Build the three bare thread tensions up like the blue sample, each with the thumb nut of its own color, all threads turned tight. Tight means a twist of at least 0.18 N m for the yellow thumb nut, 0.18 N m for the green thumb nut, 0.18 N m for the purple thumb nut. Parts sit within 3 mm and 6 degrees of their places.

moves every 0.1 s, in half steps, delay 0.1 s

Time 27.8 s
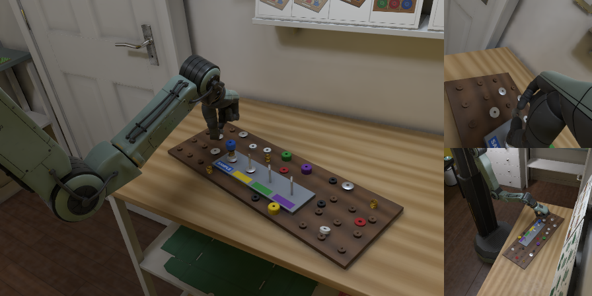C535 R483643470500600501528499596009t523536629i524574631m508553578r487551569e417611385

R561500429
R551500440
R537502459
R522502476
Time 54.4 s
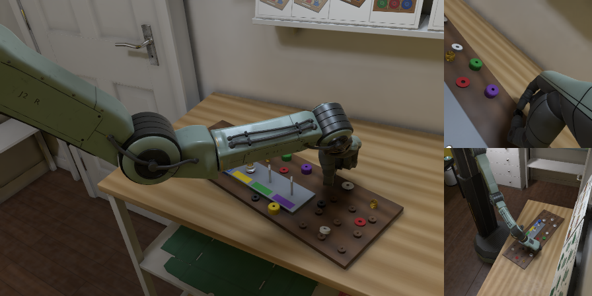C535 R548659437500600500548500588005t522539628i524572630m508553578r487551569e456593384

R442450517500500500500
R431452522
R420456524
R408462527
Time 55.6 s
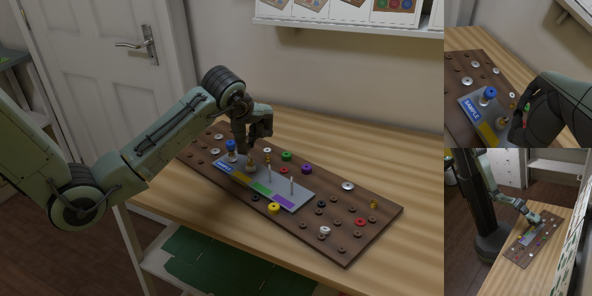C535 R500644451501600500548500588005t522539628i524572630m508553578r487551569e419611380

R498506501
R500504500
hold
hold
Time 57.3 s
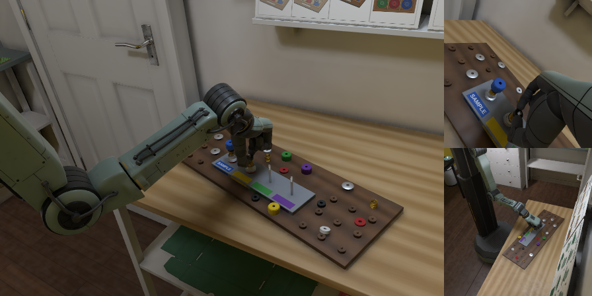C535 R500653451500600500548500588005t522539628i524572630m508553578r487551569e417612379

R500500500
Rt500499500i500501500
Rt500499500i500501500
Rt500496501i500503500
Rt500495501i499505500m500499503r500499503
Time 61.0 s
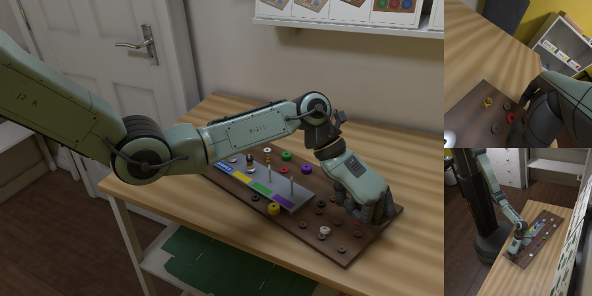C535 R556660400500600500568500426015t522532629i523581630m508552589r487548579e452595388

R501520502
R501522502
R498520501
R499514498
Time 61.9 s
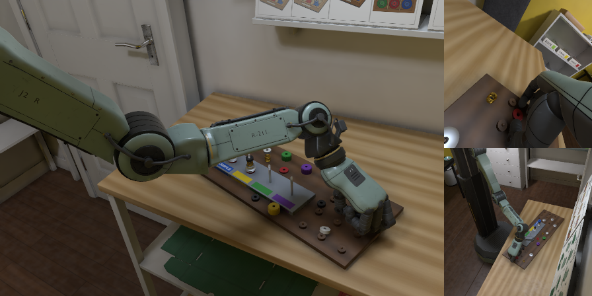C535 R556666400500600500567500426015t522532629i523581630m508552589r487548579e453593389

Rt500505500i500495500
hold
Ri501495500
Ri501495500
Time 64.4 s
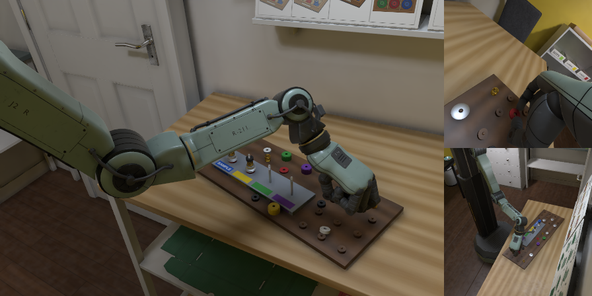C535 R548656406500600500580500440006t522537629i525572631m508553581r487550572e442601386

R434450549500450500500i500496498
R428458555501444502500m500500499r500501499
R432472552501448502500t501505498i501495498m500500498r500501498
R440486547501454502500m500500497
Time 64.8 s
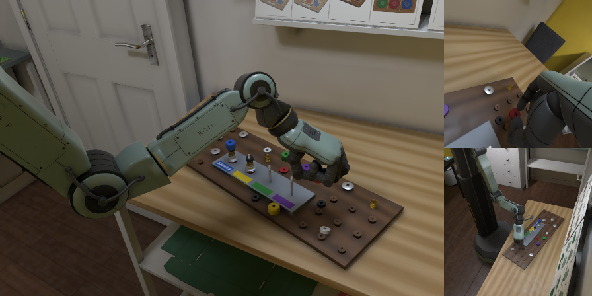C535 R534645416500600499597500475006t522537629i524572631m508553582r487550572e429608383

R456494534501466502500r500500498
R473498520501478502500
R488504510501488502500m500500499
R496508505
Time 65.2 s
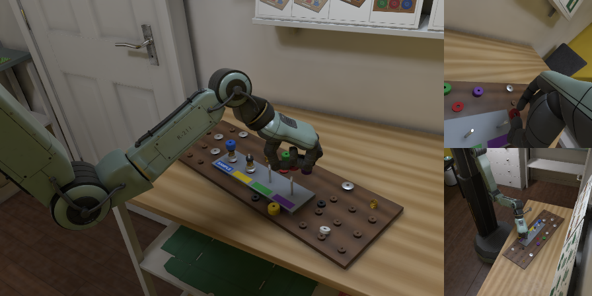C535 R523642424500600499600500502006t522537629i524572631m508553579r487550570e421611380

R500508500
R500504500
hold
hold
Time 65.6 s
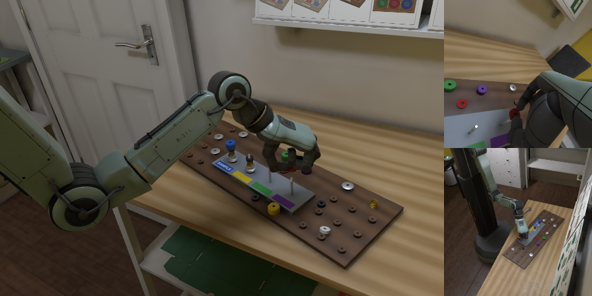C535 R523644424500600500600500502006t522537629i524572631m508553578r487550570e421611380

R499502498
R499506496
R499508496
R499510498
R499512498
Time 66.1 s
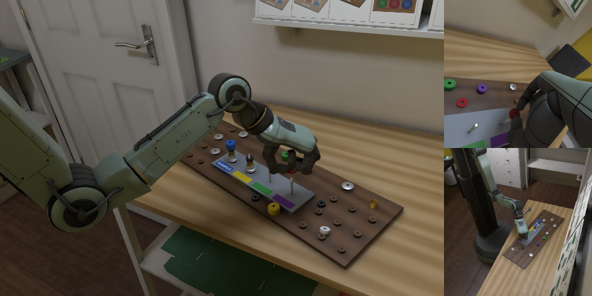C535 R523645424500600500600500502006t522537629i524572631m508553578r487550570e420611380

R499516498
R499516498
R500514500
R500514500
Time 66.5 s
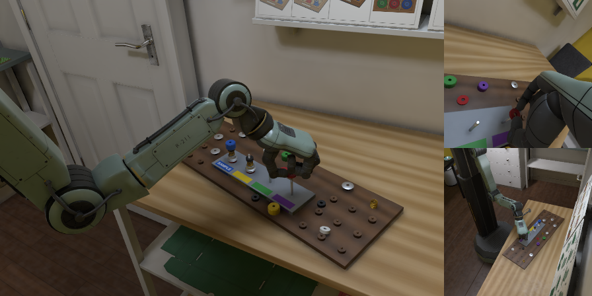C535 R523648424500600500600500502006t522537629i524572631m508553578r487550570e419612379

R500518500
R500528500
R500538500
R500542500
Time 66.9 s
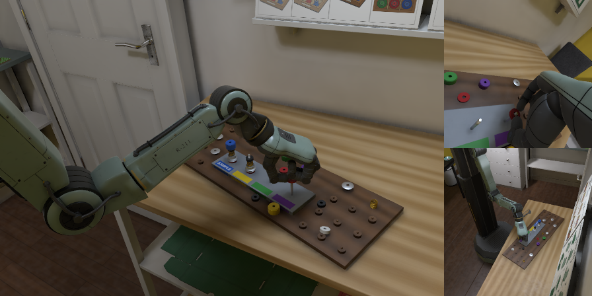C535 R523652423500600500600500502006t522537629i524572631m508553578r487550570e419612379

R500540500
R500530500
R498520501t500503499i500496498
Rt500501500i500499500
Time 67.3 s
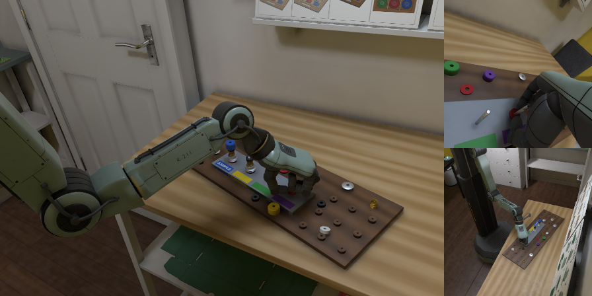C535 R523661423499600500600501502006t522537629i524572631m508553578r487550570e418612378

R500502500t500499500i500501500
hold
Rt500498500i500502500
R500500500t500496500i499506500m500499505r500499504
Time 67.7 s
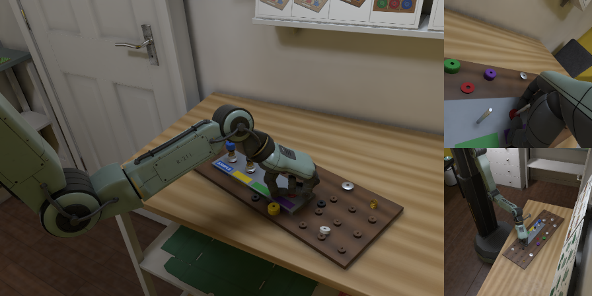C535 R523662424500600500600500502007t522536629i524572631m508553578r487550570e417612378

Rt500493501i499508499m500500507r500499506
Rt500496500m500500507r500499507
Rt500499500m500500506r500499506
hold
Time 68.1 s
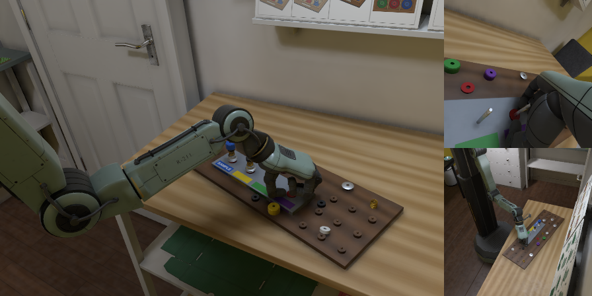C535 R523662424500600500600500502017t522530629i523580630m508553585r487549575e417612378

Rm500500503
Rr500500501
hold
hold
R500490500t500497499i499503500
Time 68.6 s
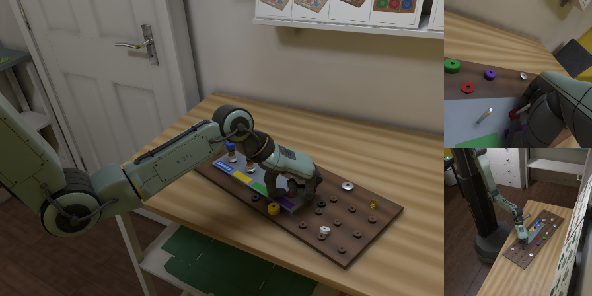C535 R523662424500600500600500502016t522531629i523581630m508552590r487548580e417612378

R500480500
R500462500t500498500i500502500
R502448499
R510444501
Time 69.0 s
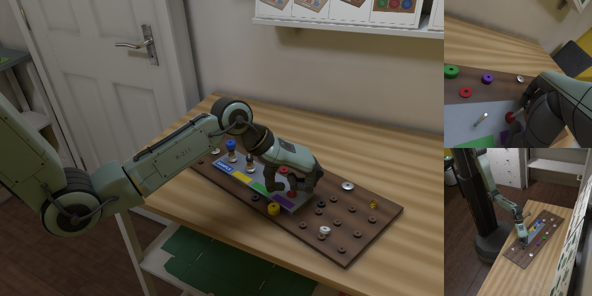C535 R523656423500600500600500502020t522529628i523584630m508552590r487548580e418612378

R522452505
R543470507
R567488511500498500500
R585510513
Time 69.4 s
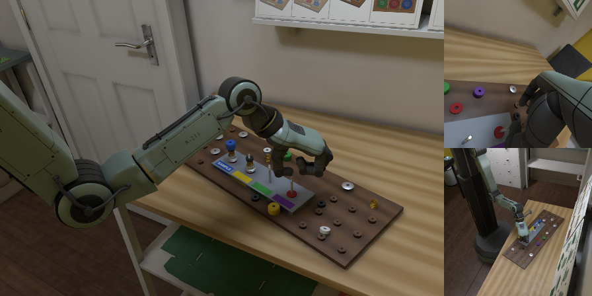C535 R532647425500600500600500503020t522529629i523583630m508552590r487548580e427609382

R595528516500496500500
R588542514
R577548511
R559544509
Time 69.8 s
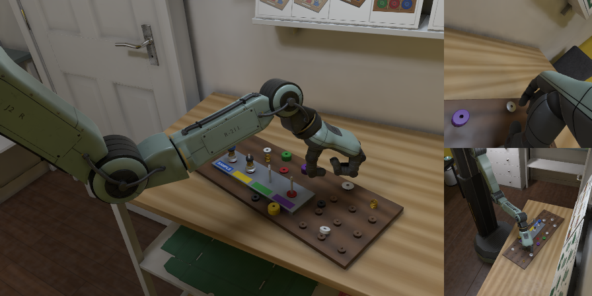C535 R549654428498600499600502505020t522529629i523583630m508552590r487548580e440602386

R538532506501498497500
R519520504
hold
hold
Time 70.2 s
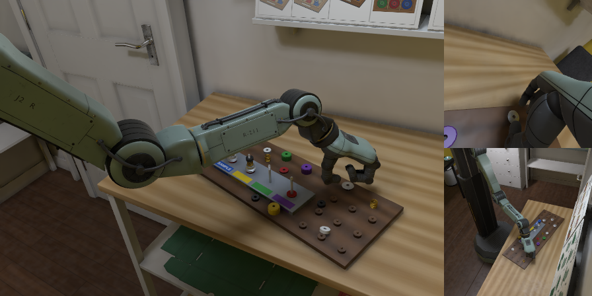C535 R557660429499600500600501506020t522529629i523583630m508552590r487548580e448597389

hold
R500502500
R500506500502500499500
R500512500
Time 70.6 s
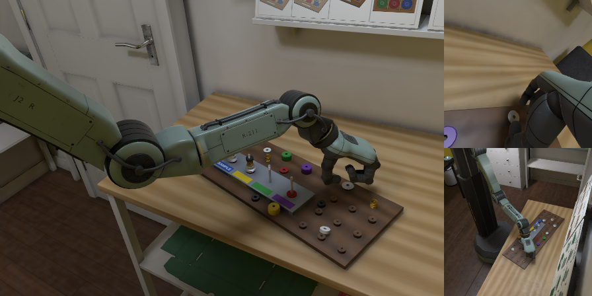C535 R557660429500600500600500506020t522529629i523583630m508552590r487548580e448597389

R500516500
R500516500
R500514500
R500508500
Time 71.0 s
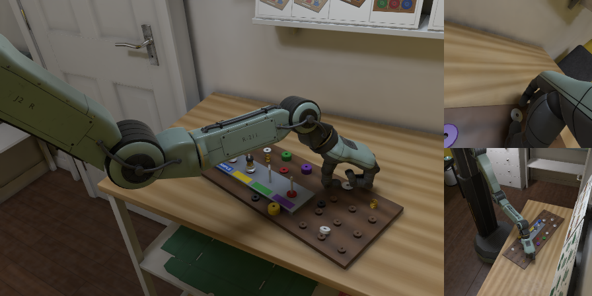C535 R557664429500600500600500506020t522529629i523583630m508552590r487548580e448597389

R500504500
hold
hold
Rt500502500i500499500
Rt500505500i500495500
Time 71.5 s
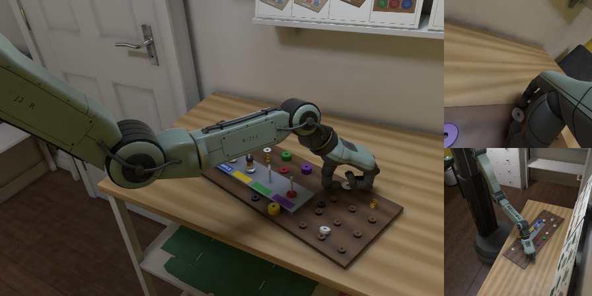C535 R557664429500600500600500506020t522529629i523583630m508552590r487548580e448597389

hold
Ri500495500
Rt500502500i500495500
Ri500495500
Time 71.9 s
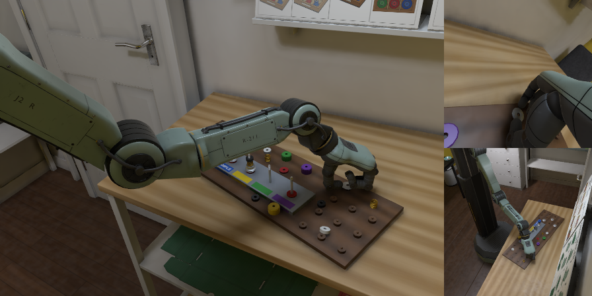C535 R557664429500600500600500506012t522534629i523578630m508552590r487548580e448597389

Rt500502500i500495500
Rt500499499i500499499
Rt501502498i501498498m500500497r500500497
Rm500499496r500500496
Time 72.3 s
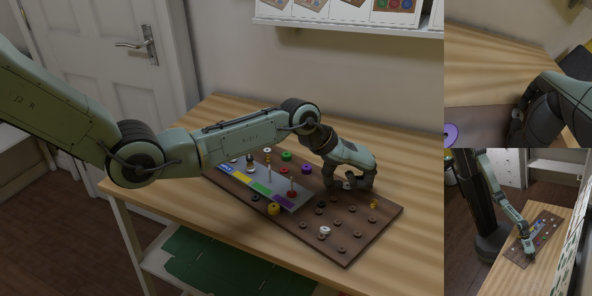C535 R557664429500600500600500506011t522534628i524575630m508552589r487548580e448597389

Rt500503499i500497499m500500496
Rm500500496r500500497
Rm500500496r500500497
Rm500500496r500500497
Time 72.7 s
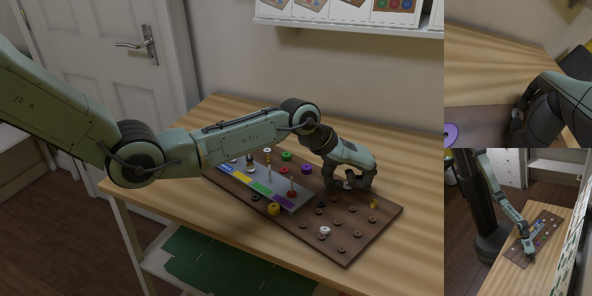C535 R557664429500600500600500506009t523535628i524576630m508552584r487548575e448597389

Rm500500496r500501497
hold
R500496500m500501498r500501498
R500492500
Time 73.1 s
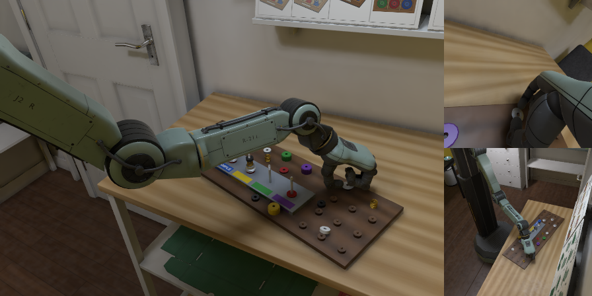C535 R557664429500600500600500506009t523535628i524576631m508552579r487549571e448597389

R500482500t500502499i501495498m500501499r500501498
R496472501
R484462498500498500500
R468456495
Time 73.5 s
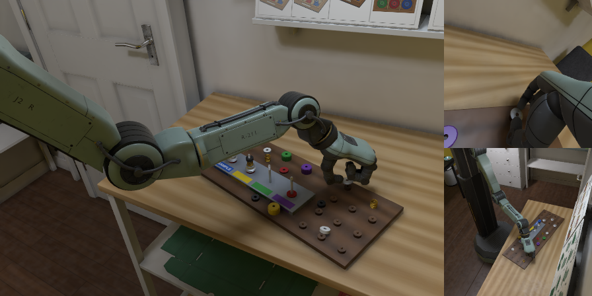C535 R555658429500600501600500506009t523535628i524575630m508553578r487550569e446598388

R447452492500496500500
R431452490500494500500
R417456490500492500500
R409462489498492501500
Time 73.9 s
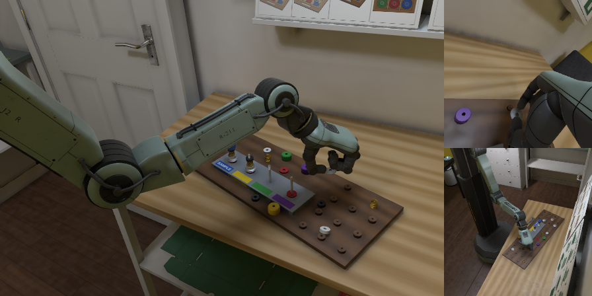C535 R544649427501600501600499509009t523535629i524575630m508553578r487550569e438604385

R413472488499492503500
R424482490499492503500
R447490492
R468498495499496503500
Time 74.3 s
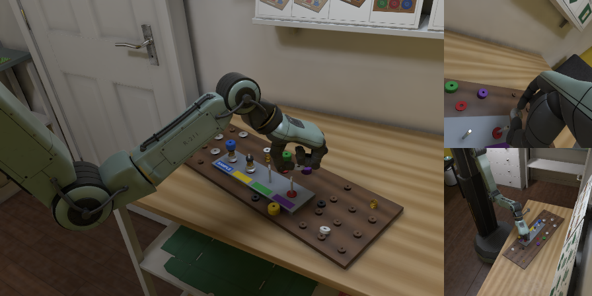C535 R525643425501600501599499515009t523535629i524575630m508553578r487550569e421611379

R484504498
R496508501
hold
R500502500
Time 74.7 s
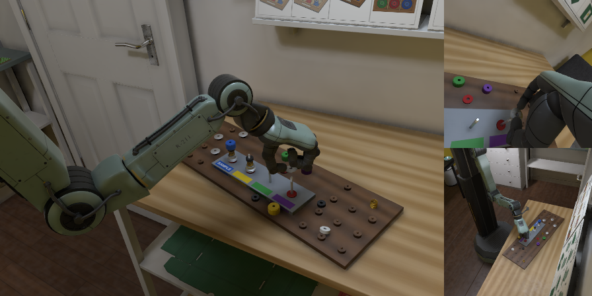C535 R523644425500600500599500516009t523535629i524575630m508553578r487550569e420612378

hold
hold
R500508500
R501516497
R501520497
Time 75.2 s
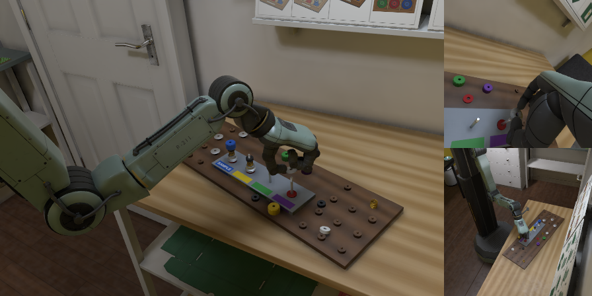C535 R523645424500600500599500516009t523535629i524575630m508553578r487550569e420612378

R500520500
R500516500
R500512500
R500512500
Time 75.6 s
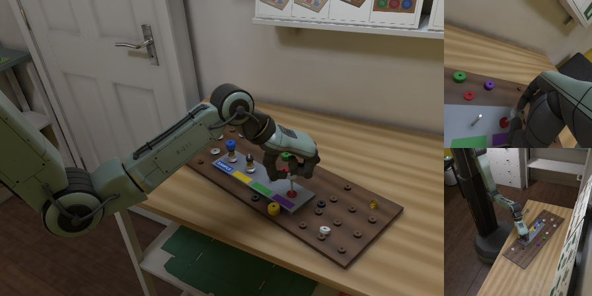C535 R523649424500600500599500516009t523535629i524575630m508553578r487550569e419612378

R500516500
R500524500
R500534500
R500538500
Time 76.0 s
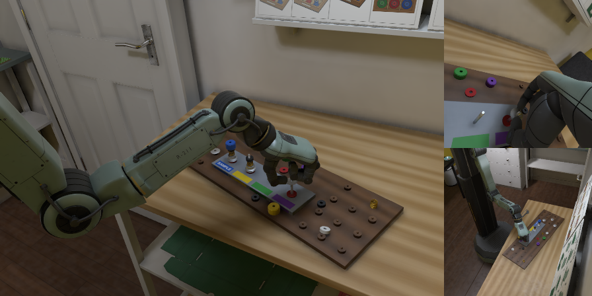C535 R523654424500600500599500516009t523535629i524575630m508553578r487550569e418612377

R500536500
R500528500
R499518498t499502500i500497499
R499508498t500501500i500499500
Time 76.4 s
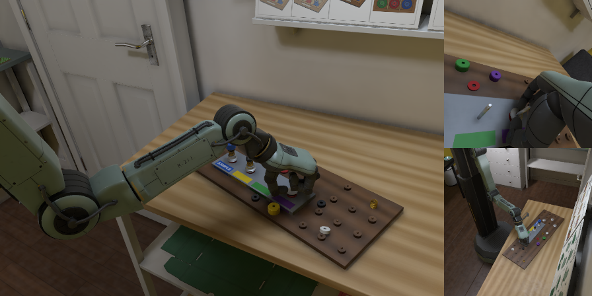C535 R523661424500600500599500516009t523535629i524575630m508553578r487550569e417612377

Rt500499500i500501500
hold
Rt500498500i500502500
Rt500496500i499506500m500499505r500499505
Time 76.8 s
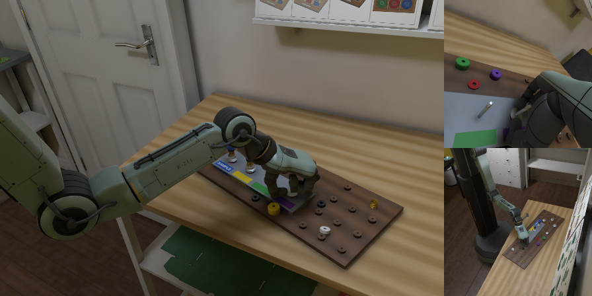C535 R523661424500600500599500516011t523535629i524575630m508553578r487550569e417612377

Rt500493500i499508500m500500507r500499506
Rt500496500m500500507r500499507
Rm500500506r500499505
Rr500499504
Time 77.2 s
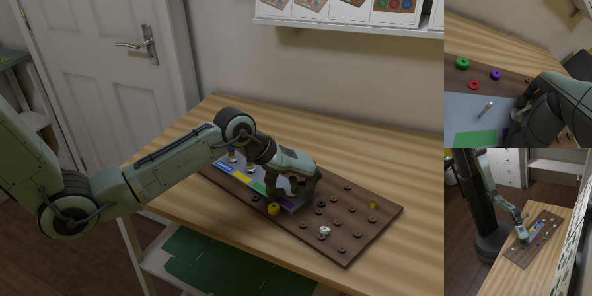C535 R523661424500600500599500516020t523529629i523583630m508553586r487549576e417612377

Rm500500503
hold
Rr500500501
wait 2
R500492500
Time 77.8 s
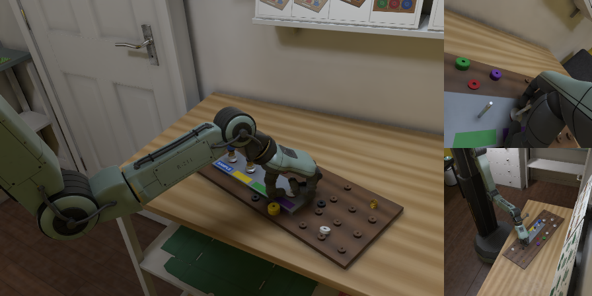C535 R523661424500600500599500516020t522529629i523584630m508553590r487548580e417612377

R498480501
R499462503
R498448508
R492448524
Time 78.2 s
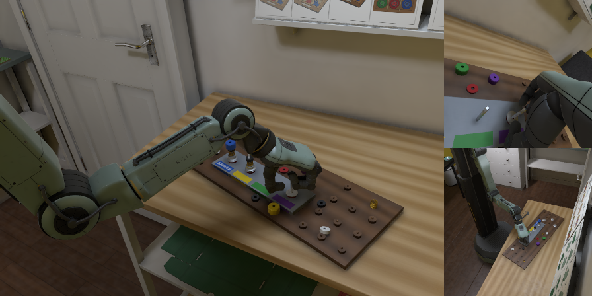C535 R523655424500600500599500516020t522529629i523584630m508553590r487548580e417612377

R484460544
R477476570
R470490589
R466498597
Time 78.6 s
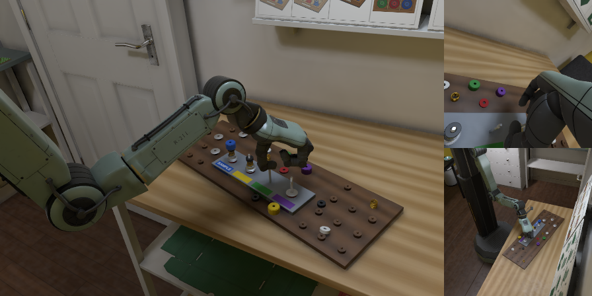C535 R518648439500600500599500516020t522529629i523584630m508553590r487548580e419611382

R465500602
R463500604
R465500602500500500500
R465500602
